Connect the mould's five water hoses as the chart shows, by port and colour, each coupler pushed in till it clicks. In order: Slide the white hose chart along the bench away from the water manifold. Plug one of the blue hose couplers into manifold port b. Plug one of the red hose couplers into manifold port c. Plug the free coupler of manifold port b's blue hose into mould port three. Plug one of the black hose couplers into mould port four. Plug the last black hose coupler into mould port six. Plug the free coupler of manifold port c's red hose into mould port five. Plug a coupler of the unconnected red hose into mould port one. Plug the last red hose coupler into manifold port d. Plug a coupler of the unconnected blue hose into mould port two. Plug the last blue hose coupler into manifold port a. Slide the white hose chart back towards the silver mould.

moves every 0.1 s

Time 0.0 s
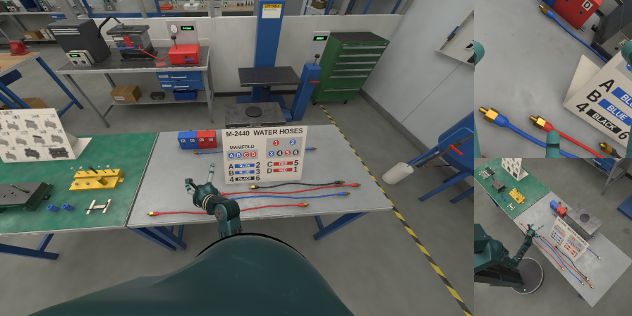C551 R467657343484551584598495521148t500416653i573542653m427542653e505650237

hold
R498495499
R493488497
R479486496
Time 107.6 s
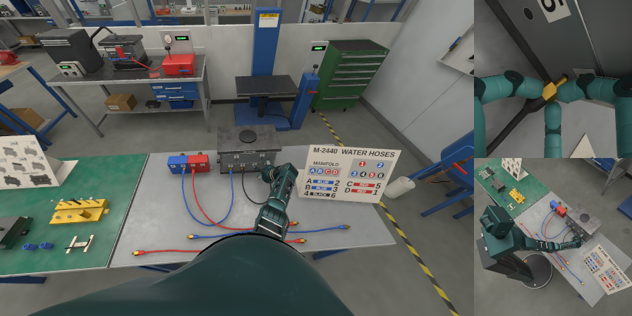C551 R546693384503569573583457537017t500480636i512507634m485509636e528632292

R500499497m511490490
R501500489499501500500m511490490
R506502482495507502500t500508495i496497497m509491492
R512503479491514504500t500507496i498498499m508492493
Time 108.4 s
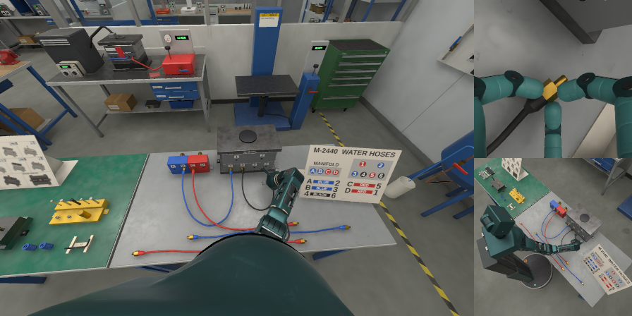C551 R556697367518584551596473511017t500480636i512507635m485508636e527637284

R512511484491514504500i498498498m507492493
R508508490494510503500t500507495i498498498m507492493
R504506495i498498498m507492493
R501504498t500505497i498499499m506494495
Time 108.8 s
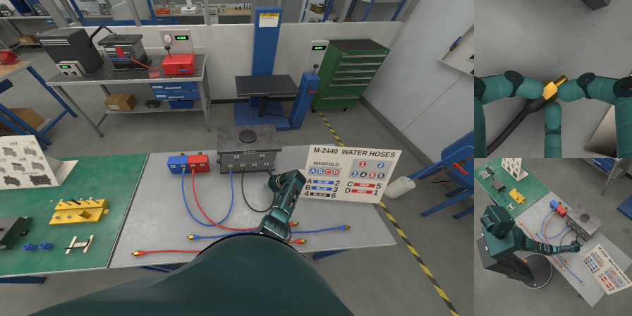C551 R559701363520588542597477502017t500480636i512507635m485508636e529636284

Rt500502499i499499500m502498499
Rt500499500i501500500m499500500
Rt500498500i501501500m499501500
Rt500497500i502501500m498501500
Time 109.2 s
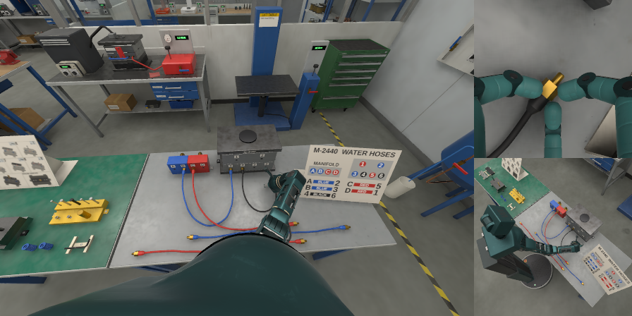C551 R559701363521588542597477502019t500479636i513507635m485509636e529636284

Rt500497500i504502500m496502500
R500501500t500496500i507504500m495503500
Rt500498500i506504501
Rm497502501
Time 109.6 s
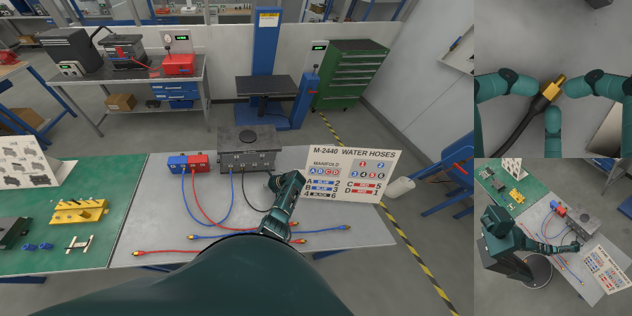C551 R559701363520588542597477502030t500475636i519511636m480512636e529636284

hold
hold
Ri501501500
R500501500
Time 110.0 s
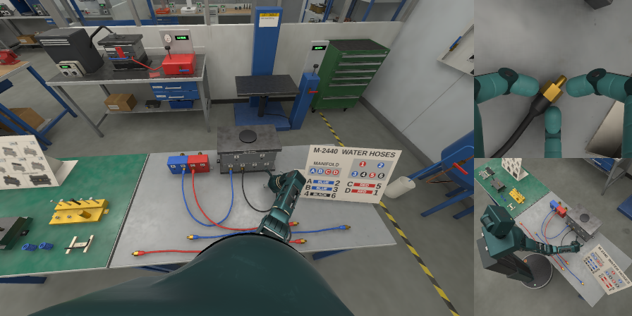C551 R559701363521588542597477502032t500475636i521512636m479512637e529636284

R499502499505501497500
R498503497510501495500
R496504494512500494500
R497503495512500494500
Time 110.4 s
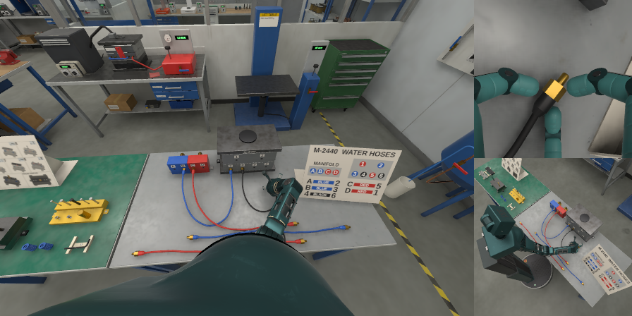C551 R558702362527580554595470497032t500475636i521512636m479512637e524641277

R498502497508500496500
hold
Rm500500499
hold
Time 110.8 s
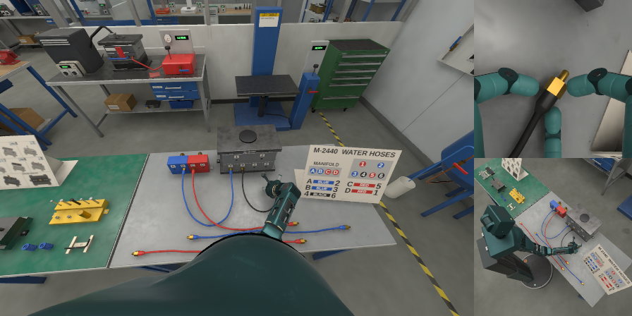C551 R558703362529576558595468496033t500475636i521512636m479512636e522643273

hold
R501500499500490500500
R502500499500482500500t500503500i498499500m502499500
R502501500500487500500t500505500i496498500m500500501
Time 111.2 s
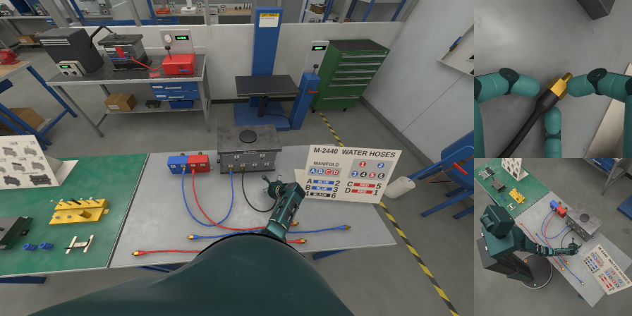C551 R558703362519576562594467511030t500477636i520512636m479512636e525642275

R501502500
R501502500t500504500i496498500
R500502500t500503500i496498500m499501500
Rt500503500i501500500
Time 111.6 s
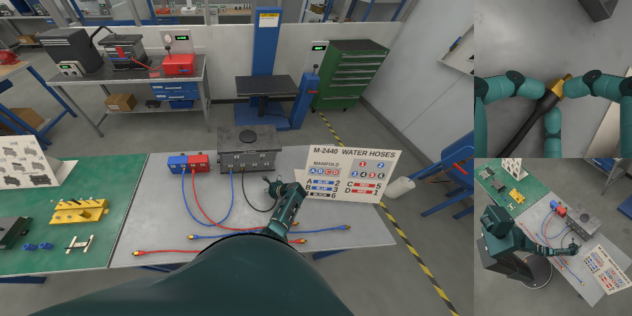C551 R558703362519576562594467512024t500482636i517510637m479512636e526641276

R500503500t500503500
Rt500504500
Rt500504500
R500502500500500501500t500504500
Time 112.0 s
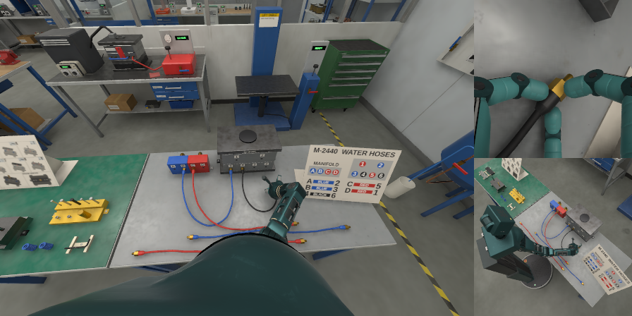C551 R558703362519576562594467512022t500486637i518511636m480512636e526641276

R500501500t500500499i498499499m501500500
R500497500t500502497i493496496m506497497
R500492500t500505495i489494493m510494494
R500484500
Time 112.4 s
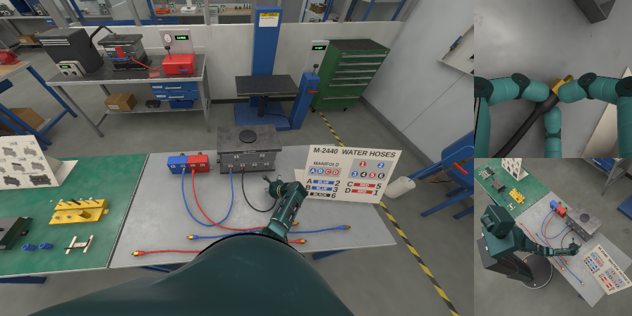C551 R558701362518577562594468513017t500486636i513507633m481511635e526641275

R500479499t500504497i498499500m507496496
R500485500t500505497i503502504
R500495500m507495496
Rt500506495i502501502m508494495
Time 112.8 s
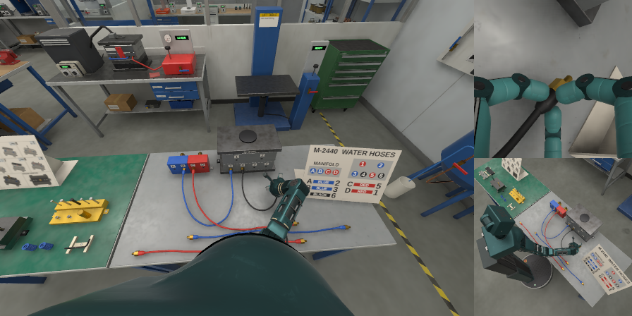C551 R558696362518577562594468512015t500486636i511506633m481511635e526642275

Ri499499499m509494494
Rt500507494i498499499m510493493
Rm510493493
Rt500510494i497498500m512491492
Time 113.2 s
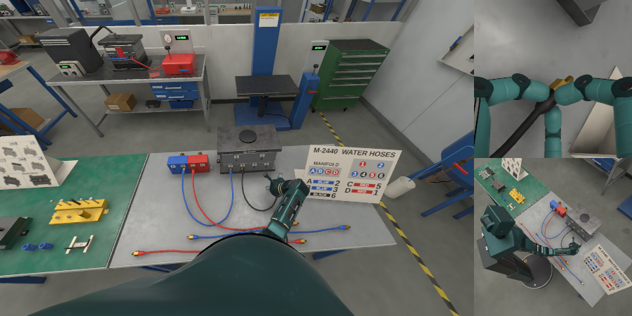C551 R558696362518576562594468512014t500487636i509505632m481511635e526642275

R499499500i498499501m512491492
R498493501500499500500i499500501m512491492
R496486503500497499500m512490491
R489483511501490498500t500509493i500500501m512490491
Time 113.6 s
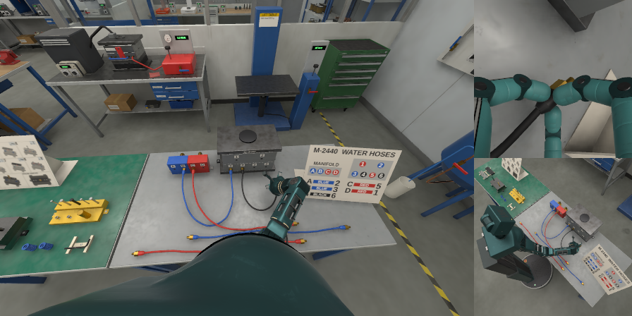C551 R557692363516576563593467516013t500488636i508505632m481511636e525642275

R481484520502483496500m512490491
R477491524504479495500m512489491
R477499523504479495500m512489491
R481506519504483496500m512489491
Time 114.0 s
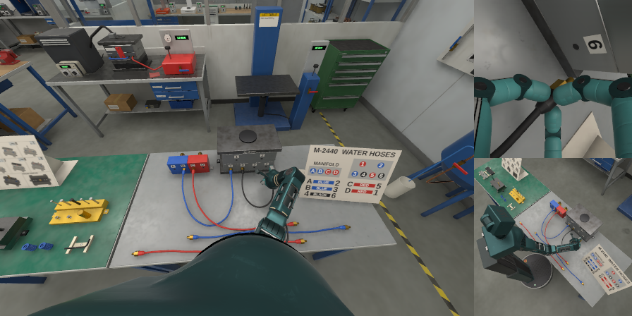C551 R547689373502572569582459540013t500488636i508505632m481511636e526638282

R486509516504489498500i501501502m512489491
R493507511503494499500m512489491
R497504507i501501502m512489490
Rt499508493i503502502m510489491
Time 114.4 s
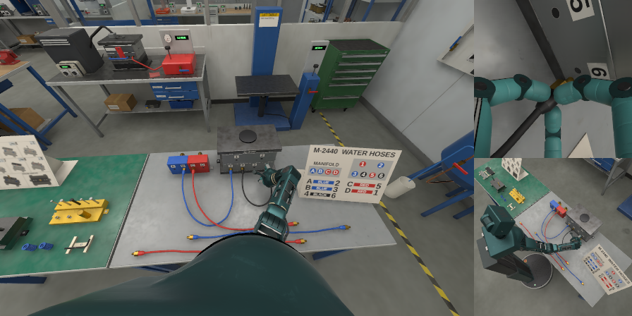C551 R544692377497569572578456545013t500488636i509505633m481511636e527635286

R500500501t499506494i505503503m508491493
R500500500m509490492
Ri503503503m510490492
Ri501501501m510490492
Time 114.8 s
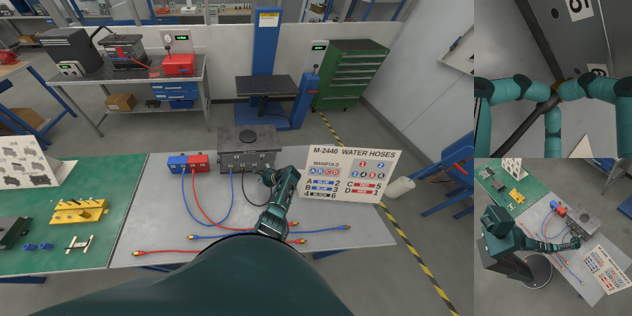C551 R544692377497569572578456545017t500488636i513508636m481511636e527635287

Rt500506495i499500500m510490492
Rm510490492
Rm510490492
Rt500506496m510490492
Ri498500499m510490492
Ri498500499m510490492
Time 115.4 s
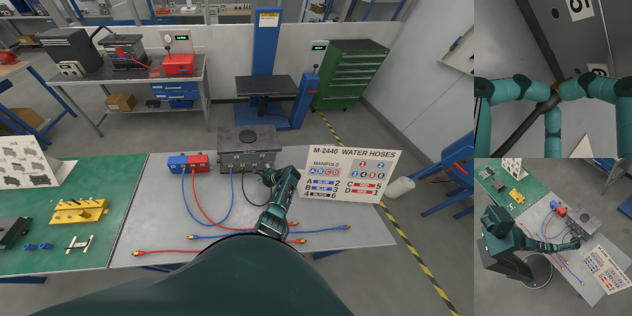C551 R544692377497570572578457545017t500488636i513508636m481511636e527635287

Ri498500499m510490492
Ri499500499m510490492
Ri499500500m510490492
R499500504i499500500m510490492
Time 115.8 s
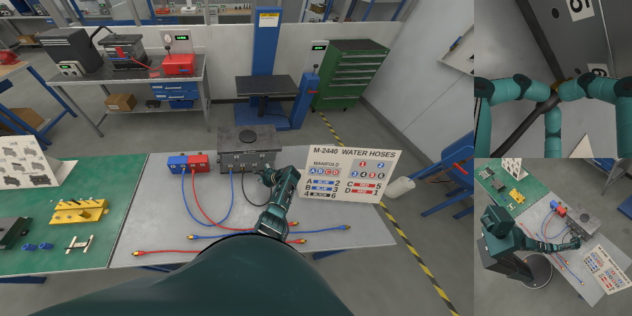C551 R544692377497570572578457545016t500488636i513507635m481511636e527635287

R498500509i499501500m510490492
R498500510i499501500m510490492
R499500507i499501500m510490492
R500500505i499501500m510490492
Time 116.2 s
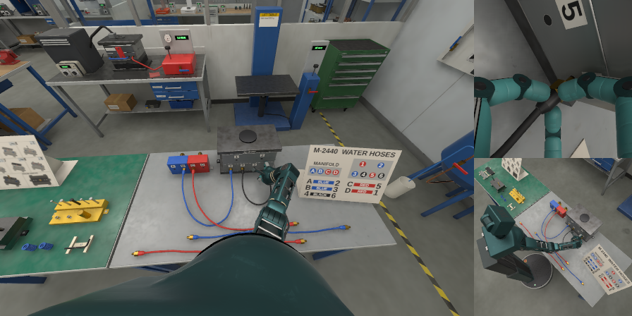C551 R543692380497570572578457545016t500488636i513507635m481511636e528633290

R500499505i498501500m510490492
Ri498500499m510490492
Rt499507495i496499498m511489491
Rt499508495i495499498m512488490
Rt499508494i495499497m513488489
